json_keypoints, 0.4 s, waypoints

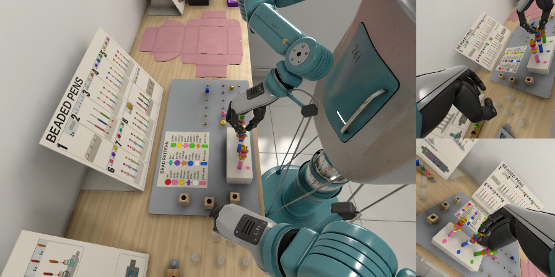R 361 42 175, -2 2 -100, 100 0 -2, 7, tips 14 35 124, 23 56 125, 6 58 125. L 393 312 212, 0 0 -100, -86 51 0, 13, tips 17 -27 106, 17 -66 107, 6 -44 74. Base. Camera 438 398 660, 2 -55 -84, -100 -3 -1
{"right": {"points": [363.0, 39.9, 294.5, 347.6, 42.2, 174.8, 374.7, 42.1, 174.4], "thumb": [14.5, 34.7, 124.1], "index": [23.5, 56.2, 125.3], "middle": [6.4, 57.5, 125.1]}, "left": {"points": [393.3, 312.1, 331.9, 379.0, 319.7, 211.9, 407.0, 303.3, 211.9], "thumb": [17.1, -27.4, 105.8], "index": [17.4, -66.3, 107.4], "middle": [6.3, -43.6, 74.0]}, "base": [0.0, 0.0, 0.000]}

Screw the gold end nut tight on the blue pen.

{"right": {"points": [363.4, 40.8, 294.6, 346.2, 41.8, 174.8, 377.8, 41.3, 174.5], "thumb": [14.6, 32.0, 124.3], "index": [23.8, 59.1, 125.4], "middle": [6.4, 60.5, 125.2]}, "left": {"points": [393.3, 311.9, 331.9, 378.8, 319.6, 211.9, 407.3, 302.9, 211.9], "thumb": [16.8, -27.5, 105.7], "index": [17.4, -66.2, 107.3], "middle": [6.3, -43.8, 73.5]}}
